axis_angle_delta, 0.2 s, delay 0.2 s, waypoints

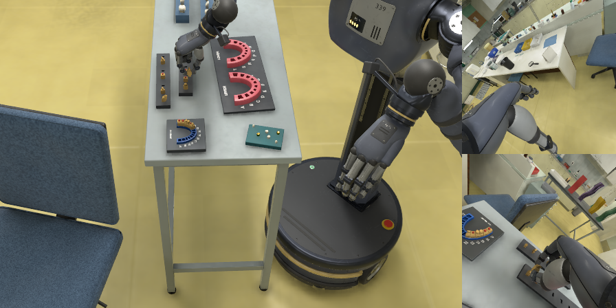R 414 -381 102, 1 -1 -100, 83 -55 1, 3, tips 15 34 124, 16 59 125, 7 44 68, -10 41 60, -21 40 55. L 533 297 334, 0 0 -100, -100 0 0, 96, tips 15 12 123, 21 -106 124, 4 -106 125, -13 -107 122, -28 -104 102. Base. Camera 1223 611 1178, -47 -46 -75, -73 69 3

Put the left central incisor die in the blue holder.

right position: 3.7 4.4 0.0; rotation: 0.10 0.10 -0.99 1.2; gripper: 0.0; thumb: 0.0 0.3 -0.1; index: 0.0 -0.4 -0.1; middle: 0.0 0.0 0.0; ring: 0.0 0.0 0.0; little: 0.0 0.0 0.0
left position: 0.1 0.0 0.0; rotation: -0.90 0.41 -0.14 0.1
base: 0.0 0.0 0.0
